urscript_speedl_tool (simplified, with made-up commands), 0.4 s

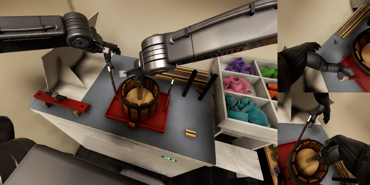R 2 339 317, -3 100 1, -22 -1 98, 18, tips 12 22 104, 20 53 105, 5 53 105, -8 36 47, -18 35 43. L -119 346 422, 0 100 -1, -38 -1 -92, 81, tips 58 18 88, 18 -104 94, 4 -105 96, -11 -105 92, -24 -101 75. Base. Head 17 52. Camera 546, -1 79 61, 100 1 0

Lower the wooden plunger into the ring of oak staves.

right: speedl(in_tool([-0.001, 0.001, 0.027, -0.01, -0.01, 0.00]), a=5)
right: rq_move(243)
right: set_thumb([0.000, 0.000, 0.000])
right: set_index([0.000, 0.000, 0.000])
right: set_middle([0.000, 0.000, 0.000])
right: set_ring([0.000, 0.000, 0.000])
right: set_little([0.000, 0.000, 0.000])
left: speedl(in_tool([0.000, 0.000, 0.000, 0.00, 0.00, 0.00]), a=5)
left: rq_move(0)
left: set_thumb([0.000, 0.000, 0.000])
left: set_index([0.000, 0.000, 0.000])
left: set_middle([0.000, 0.000, 0.000])
left: set_ring([0.000, 0.000, 0.000])
left: set_little([0.000, 0.000, 0.000])
set_base([0.000, 0.000, 0.000])
set_head([0.00, 0.00])
